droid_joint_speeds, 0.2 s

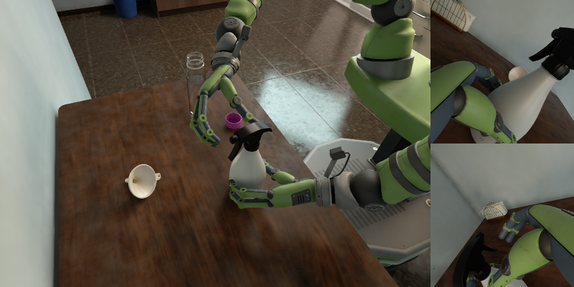R joints 20 54 43 90 24 10 -19, 731 53 927, -13 86 -50, 99 15 1, 92, tips 15 -13 143, 23 94 144, 6 95 143. L joints 6 46 -1 115 143 48 -110, 704 91 808, 32 -87 -37, -94 -34 0, 88, tips 15 10 145, 23 -93 144, 6 -94 144. Torso joints 353. Camera 924 433 1345, -24 -63 -73, -93 36 0

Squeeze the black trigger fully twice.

[-0.01, -0.23, -0.07, -0.05, 0.03, 0.22, 0.13, 0.22, 0.000, 0.000, 0.000, 0.000, 0.000, 0.000, 0.000, 0.000, 0.000, 0.00, 0.00, 0.00, 0.00, 0.00, 0.00, 0.00, 0.38, 0.000, 0.000, 0.000, 0.000, 0.000, 0.000, 0.000, 0.000, 0.000, 0.000]
